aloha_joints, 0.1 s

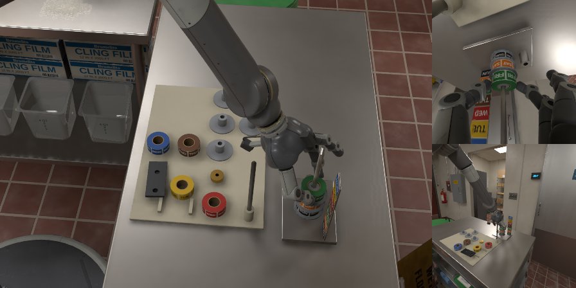R joints 7 62 -20 89 40 2 -94, 723 -315 104, 40 -37 -84, 73 68 5, 49, tips 0 -38 176, 30 95 176, 0 35 178, -30 94 176. Torso joints 986. Base. Camera 233 -884 1137, 26 57 -78, 91 -41 1
[0.118, 1.083, -0.345, 1.554, 0.694, 0.031, -1.643, 0.32, 0.000, -0.038, 0.176, 0.030, 0.095, 0.176, 0.000, 0.035, 0.178, -0.030, 0.094, 0.176, 0.986, 0.000, 0.000, 0.000]

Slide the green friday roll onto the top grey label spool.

[0.120, 1.079, -0.342, 1.558, 0.694, 0.029, -1.643, 0.34, 0.000, -0.040, 0.176, 0.030, 0.096, 0.176, 0.000, 0.037, 0.178, -0.030, 0.094, 0.176, 0.986, 0.000, 0.000, 0.000]
